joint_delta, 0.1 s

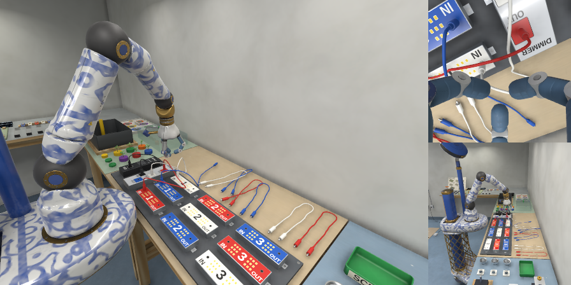R joints 20 23 47 115 -23 45 7, 459 145 140, 9 5 -99, 83 54 10, 22, tips 0 -19 133, 16 9 133, -16 10 133. Torso joints 569. Base. Camera 42 -607 538, 62 69 -37, 75 -66 1

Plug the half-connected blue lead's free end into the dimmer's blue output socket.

R445539421419488471649501i500500500m500500500 B500500500
